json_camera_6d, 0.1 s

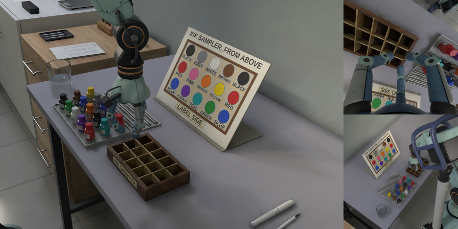R -104 36 935, -5 87 48, -49 -44 75, 31, tips 0 -26 146, 19 12 146, -19 11 146. Base. Camera 1343, 4 -86 -51
{"arm": {"position": [-0.104, 0.036, 0.935], "rotation": [-0.868, 0.204, -0.452, -0.494, -0.440, 0.750], "gripper": 0.031, "thumb": [0.000, -0.026, 0.146], "index": [0.019, 0.012, 0.146], "middle": [-0.019, 0.011, 0.146]}, "base": [0.000, 0.000, 0.000]}

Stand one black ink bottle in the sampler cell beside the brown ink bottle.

{"arm": {"position": [-0.128, 0.017, 0.953], "rotation": [-0.959, 0.091, -0.267, -0.277, -0.478, 0.834], "gripper": 0.035, "thumb": [0.000, -0.025, 0.147], "index": [0.022, 0.013, 0.147], "middle": [-0.021, 0.013, 0.147]}, "base": [0.000, 0.000, 0.000]}
